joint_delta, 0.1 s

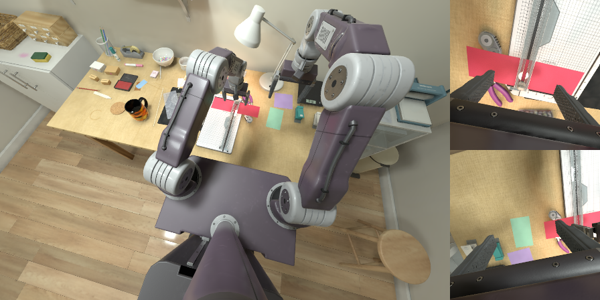R joints -8 32 77 0 72 8, 486 -131 1064, 0 0 -100, 0 100 0, 110. L joints -12 57 74 -3 37 13, 573 89 880, 20 -1 -98, 3 100 0, 110. Torso joints 683. Camera -2 13 1569, 36 9 -93, 23 -97 0

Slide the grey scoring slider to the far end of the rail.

R500501499500500500500 L497449560507512498500
